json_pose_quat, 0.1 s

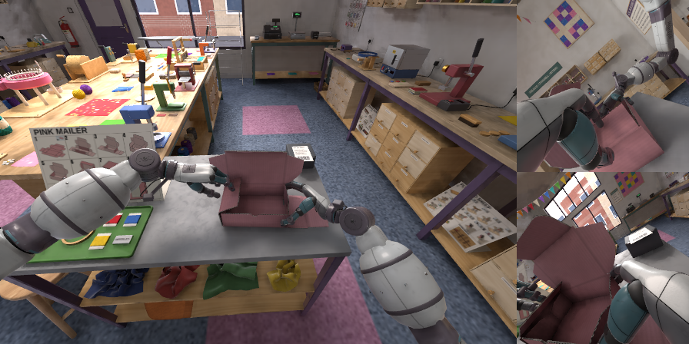R 647 -87 43, 3 91 -42, 100 -3 0, 119, tips 22 -24 145, 31 140 144, 7 140 149. L 655 124 102, 14 -54 -83, 3 84 -54, 28, tips 22 -25 154, 22 -92 155, 9 -54 92. Base. Head 0 42. Camera 196 0 604, 74 0 -67, 0 -100 0
{"right": {"position": [0.647, -0.087, 0.043], "rotation": [0.375, -0.603, -0.587, -0.389], "gripper": 0.119, "thumb": [0.022, -0.024, 0.145], "index": [0.031, 0.140, 0.144], "middle": [0.007, 0.140, 0.149]}, "left": {"position": [0.655, 0.124, 0.102], "rotation": [0.071, -0.007, 0.956, -0.283], "gripper": 0.028, "thumb": [0.022, -0.025, 0.154], "index": [0.022, -0.092, 0.155], "middle": [0.009, -0.054, 0.092]}, "base": [0.000, 0.000, 0.000], "head": [0.000, 0.733]}

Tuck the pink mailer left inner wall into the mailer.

{"right": {"position": [0.647, -0.085, 0.041], "rotation": [0.380, -0.605, -0.585, -0.384], "thumb": [0.022, -0.004, 0.151], "index": [0.029, 0.123, 0.150], "middle": [0.006, 0.127, 0.151]}, "left": {"position": [0.654, 0.119, 0.094], "rotation": [0.090, -0.012, 0.955, -0.281], "gripper": 0.029, "index": [0.021, -0.093, 0.155]}}
